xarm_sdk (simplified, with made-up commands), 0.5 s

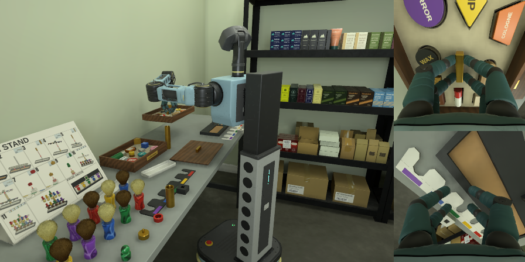R 320 -220 71, 0 0 -100, 97 -25 0, 30, tips 18 -23 131, 19 23 131, -19 23 131, -19 -23 131. L 530 76 175, 0 0 -100, -93 -36 0, 7, tips 19 12 130, 19 -11 131, -19 -11 131, -19 12 130. Base. Camera -764 1086 553, 69 -66 -30, -70 -72 -1
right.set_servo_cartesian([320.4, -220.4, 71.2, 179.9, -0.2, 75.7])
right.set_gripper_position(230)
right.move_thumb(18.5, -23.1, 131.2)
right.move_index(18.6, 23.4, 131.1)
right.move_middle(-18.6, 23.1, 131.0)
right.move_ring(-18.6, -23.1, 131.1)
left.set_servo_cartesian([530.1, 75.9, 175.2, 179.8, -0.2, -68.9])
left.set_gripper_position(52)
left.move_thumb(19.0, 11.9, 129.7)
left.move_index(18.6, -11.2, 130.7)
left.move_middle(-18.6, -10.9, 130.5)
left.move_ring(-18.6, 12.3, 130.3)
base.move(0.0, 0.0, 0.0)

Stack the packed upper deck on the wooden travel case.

right.set_servo_cartesian([320.0, -219.7, 71.5, 179.9, -0.1, 75.7])
right.set_gripper_position(231)
right.move_thumb(18.4, -23.0, 131.1)
right.move_index(18.6, 23.5, 131.0)
right.move_middle(-18.6, 23.2, 131.0)
right.move_ring(-18.6, -23.2, 131.1)
left.set_servo_cartesian([483.0, 197.2, 194.0, 179.4, -0.2, -68.4])
left.set_gripper_position(0)
left.move_thumb(18.0, -14.1, 113.7)
left.move_index(18.6, 28.5, 99.0)
left.move_middle(-18.6, 28.4, 99.4)
left.move_ring(-18.6, -27.1, 101.0)
base.move(-0.1, -0.2, 0.0)
